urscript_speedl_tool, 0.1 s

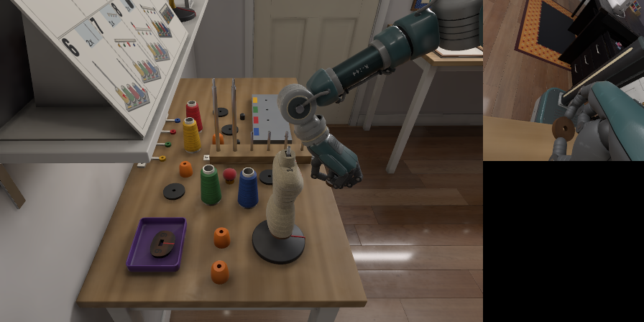R 207 495 516, 0 100 1, 92 1 -40, 16, tips 17 26 106, 17 68 107, 6 45 64, -10 42 57, -22 41 52. Base. Camera 591, 0 63 77, 100 1 0

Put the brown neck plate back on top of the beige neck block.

speedl(in_tool([-0.064, 0.093, -0.158, 0.00, 0.01, -1.68]), a=5)
rq_move(254)
set_thumb([0.000, 0.000, 0.000])
set_index([0.000, 0.000, 0.000])
set_middle([0.000, 0.000, 0.000])
set_ring([0.000, 0.000, 0.000])
set_little([0.000, 0.000, 0.000])
set_base([0.000, 0.000, 0.00])
